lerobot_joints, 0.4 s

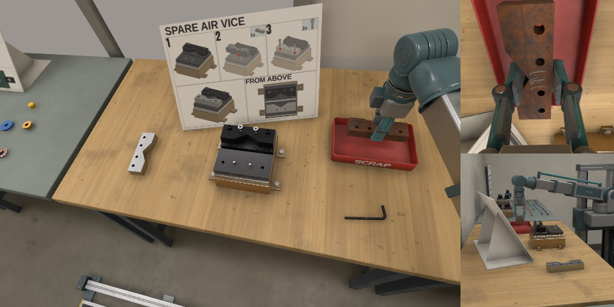R joints 70 100 114 114 0 -101 -70, 279 -637 76, 0 0 -100, 0 100 0, 30. Torso joints 549. Base. Camera 480 -184 638, 23 -48 -84, -96 -24 -12
{"j1.pos": 70.2, "j2.pos": 100.5, "j3.pos": 114.1, "j4.pos": 114.1, "j5.pos": 0.0, "j6.pos": -100.6, "j7.pos": -70.4, "grip.pos": 32, "t1.pos": 548.8, "forward.pos": 0.0, "left.pos": 0.0, "turn_left.pos": 0.0}

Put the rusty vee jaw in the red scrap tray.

{"j1.pos": 70.1, "j2.pos": 97.3, "j3.pos": 109.5, "j4.pos": 109.5, "j5.pos": -0.2, "j6.pos": -97.1, "j7.pos": -72.1, "grip.pos": 0, "t1.pos": 549.1, "forward.pos": -0.2, "left.pos": 0.0, "turn_left.pos": 0.0}
